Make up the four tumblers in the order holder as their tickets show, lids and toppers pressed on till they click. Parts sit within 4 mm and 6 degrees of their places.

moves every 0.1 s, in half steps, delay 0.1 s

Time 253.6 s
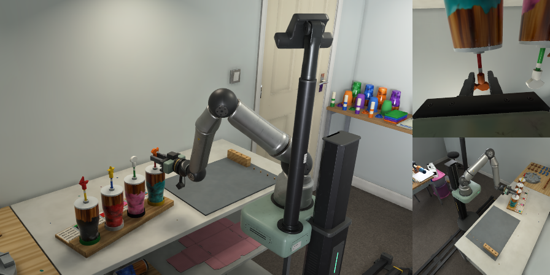C522 R448683646421500561439501421028e516601578

hold
R521500483
R542498467500500500510
R544488465492500491500
R537484472484500481515
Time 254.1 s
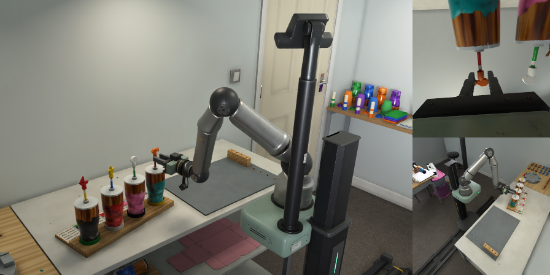C522 R454683641421502561439501421038e521596576

R536478474480500473500e589420506
R535476472478500470512
R535474472476500470500
R536472474478500472512
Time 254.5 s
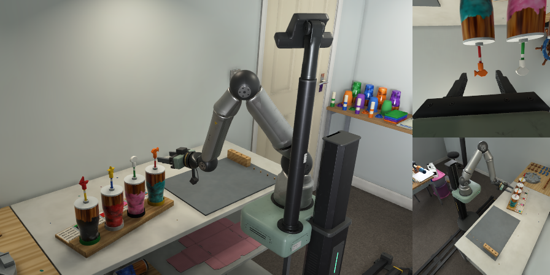C522 R460678635423523560439501421063e536583578

R536472474478502472500
R534474475478502472506
R528478478481500477500
R519486482487498484500
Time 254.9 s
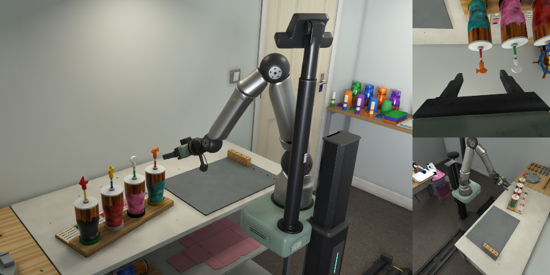C522 R469671629432551553438500421081e564569586

R508494490
R502498498497500496500
hold
hold
